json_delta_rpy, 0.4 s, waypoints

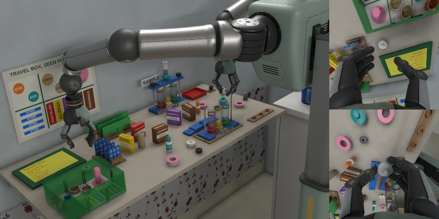R 453 -130 1038, -2 -1 -100, -95 -31 2, 31, tips 0 -23 144, 23 17 145, 0 26 147, -23 17 145. L 559 563 1034, 1 0 -100, 34 94 1, 47, tips 0 33 145, 23 -31 146, 0 -32 147, -23 -31 147. Base. Camera -643 1193 1759, 68 -59 -42, -68 -73 -6

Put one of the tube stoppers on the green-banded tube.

{"right": {"position": {"x": -41.3, "y": 50.8, "z": 53.6}, "rotation": {"roll": 0.1, "pitch": 0.4, "yaw": -7.1}, "grip": 0.13, "thumb": {"thumb_x": 0.0, "thumb_y": 7.3, "thumb_z": -1.9}, "index": {"index_x": 0.0, "index_y": -0.2, "index_z": 0.0}, "middle": {"middle_x": 0.0, "middle_y": -11.9, "middle_z": -3.1}, "ring": {"ring_x": 0.0, "ring_y": -0.2, "ring_z": 0.0}}, "left": {"position": {"x": 0.2, "y": -0.6, "z": -1.2}, "thumb": {"thumb_x": 0.0, "thumb_y": -0.2, "thumb_z": -0.1}, "index": {"index_x": 0.0, "index_y": 0.6, "index_z": 0.0}, "middle": {"middle_x": 0.0, "middle_y": -0.2, "middle_z": -0.1}, "ring": {"ring_x": 0.0, "ring_y": 1.1, "ring_z": -0.8}}, "base": {"forward": 0.1, "left": 0.5, "turn_left": 0.0}}
